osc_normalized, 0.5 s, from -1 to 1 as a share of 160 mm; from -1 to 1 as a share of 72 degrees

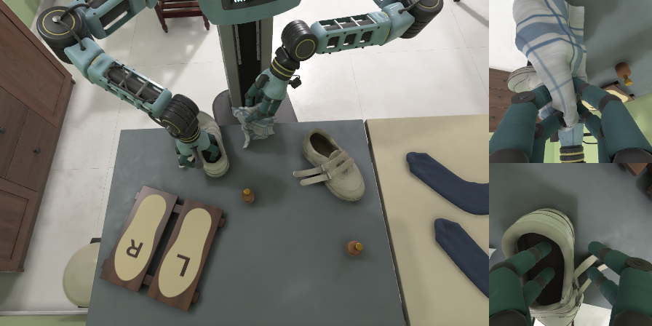R 448 -260 58, 0 0 -100, 11 -99 0, 43, tips 18 -30 131, 19 29 131, -19 29 131, -19 -29 131. L 405 -83 141, 20 -54 -82, 97 24 8, 0, tips 20 4 132, 19 -10 133, -19 -2 129, -19 11 134. Base. Camera 818 -168 795, -39 4 -92, 23 97 -6

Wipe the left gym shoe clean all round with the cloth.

[0.057, 0.245, 0.399, -0.001, 0.004, 0.333, 0.22, 0.000, 0.000, 0.000, 0.000, -0.008, 0.003, 0.000, 0.000, 0.000, 0.000, 0.000, 0.000, -0.189, 0.503, 0.525, 0.099, -0.173, -0.297, 1.00, 0.000, -0.019, -0.025, 0.000, 0.031, -0.044, 0.000, 0.026, -0.044, 0.000, -0.032, -0.044, 0.000, 0.000, 0.000]
